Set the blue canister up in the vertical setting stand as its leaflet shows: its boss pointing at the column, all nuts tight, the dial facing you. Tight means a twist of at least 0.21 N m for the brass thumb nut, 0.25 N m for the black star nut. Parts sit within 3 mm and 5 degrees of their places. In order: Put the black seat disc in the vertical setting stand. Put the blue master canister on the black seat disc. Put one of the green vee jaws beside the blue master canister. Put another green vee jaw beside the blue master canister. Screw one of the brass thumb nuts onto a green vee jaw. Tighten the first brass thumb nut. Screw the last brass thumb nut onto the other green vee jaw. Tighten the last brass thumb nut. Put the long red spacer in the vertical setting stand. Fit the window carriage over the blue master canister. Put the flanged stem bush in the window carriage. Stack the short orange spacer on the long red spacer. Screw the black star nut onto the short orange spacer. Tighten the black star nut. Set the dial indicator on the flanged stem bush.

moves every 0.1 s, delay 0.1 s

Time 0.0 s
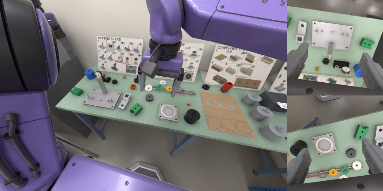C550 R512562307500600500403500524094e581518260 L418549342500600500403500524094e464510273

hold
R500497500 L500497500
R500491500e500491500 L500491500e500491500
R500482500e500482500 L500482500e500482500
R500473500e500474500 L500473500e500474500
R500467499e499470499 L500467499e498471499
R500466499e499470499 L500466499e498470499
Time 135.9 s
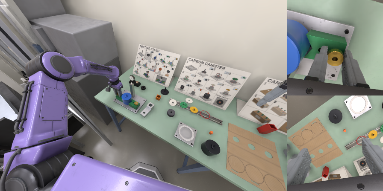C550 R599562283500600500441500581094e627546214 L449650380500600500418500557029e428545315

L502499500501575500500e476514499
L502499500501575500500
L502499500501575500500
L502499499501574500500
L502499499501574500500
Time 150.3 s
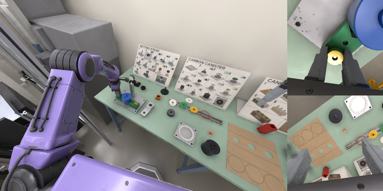C550 R599562283500600500441500581094e627545214 L449649380500600501497501400029e448542314

L500500499500561500500e476501502
L500500499500570500500
L500500499500573500500
L500500500500574500500
L500500500500574500500
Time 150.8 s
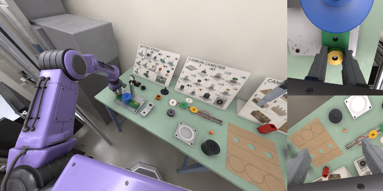C550 R599562283500600500441500581094e627545214 L449649380500600501434501425029e440542315

L500500500500575501500
L500500500500575501500e472509500
L501500500500575501500
L501500500500575500500
L501500500500575500500
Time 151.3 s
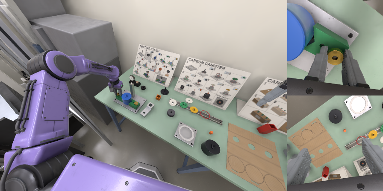C550 R599562283500600500441500581094e627545214 L449649380500600500404500529029e429545315

L501500500500575500500
L501500500501575500500
L502500500501575500500
L502500499501575500500e479516499
L502500499501575500500
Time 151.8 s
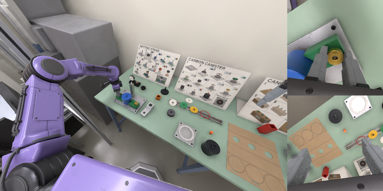C550 R599562283500600500441500581094e627545214 L449649380500600500477500597029e420550314

L502500499500575500500
L502500499500574500500
L502500499500575500500
L502500498500575500500e485516498
L502500498500575500500
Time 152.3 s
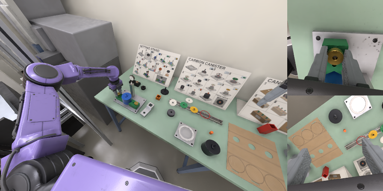C550 R599562283500600500441500581094e627545214 L449649380500600500572500569029e414556314

L501500498500575500500
L501500498500575500500
L501499498500573500500e490514498
L501499498500566500500
L500499498500554500500
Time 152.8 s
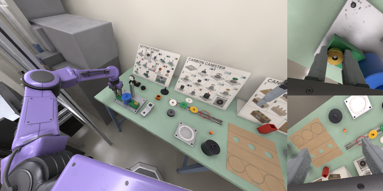C550 R599562283500600500441500581094e627545214 L449650380500600501599500483029e409562313

L500499498500536500500
hold
hold
hold
hold
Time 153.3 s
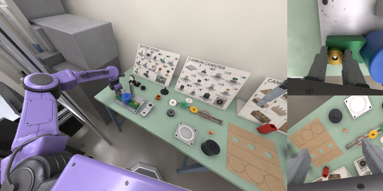C550 R599562283500600500441500581094e627545214 L449650380501600500572500431029e407564313

hold
L500499498500500500510
hold
hold
hold
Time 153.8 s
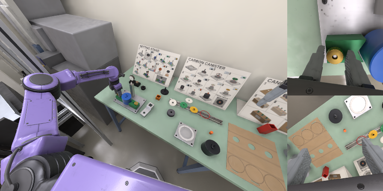C550 R599562283500600500441500581094e627545214 L449649380500600500571500430039e407564313

L501501500500493500500
L501501500500480500500
L500500500500463500500
L500499500500448500500e505492501
L500499500500437500500
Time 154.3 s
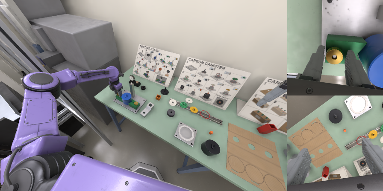C550 R599562283500600500441500581094e627545214 L449650380500600501582500443039e408563313

L500500500500432500500
L500500500499430500500
L500500500500429500500e509488501
L500499500500429500500
L500499500500428500500
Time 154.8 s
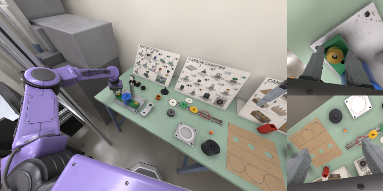C550 R599562283500600500441500581094e627545214 L449650380500600500595500531039e411559314

L500500500500429499500
L499500500500429499500
L499500500500429500500e514487501
L500499500500428500500
L500499500500428500500
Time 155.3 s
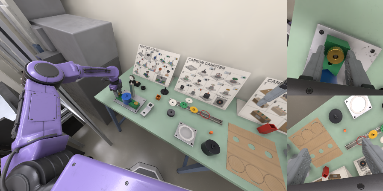C550 R599562283500600500441500581094e627545214 L449649380500600501527499596039e416553314

L500499500499429500500
L500500500499429499500
L500500500500429499500
L500500500500429500500e520488500
L500499500500429500500
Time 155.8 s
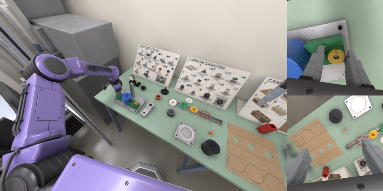C550 R599562283500600500441500581094e627545214 L449649380500600500434500575039e424547315

L500500500500429500500
L500500500500429500500
L500499500500429499500
L499499500500429499500
L499499500500429499500
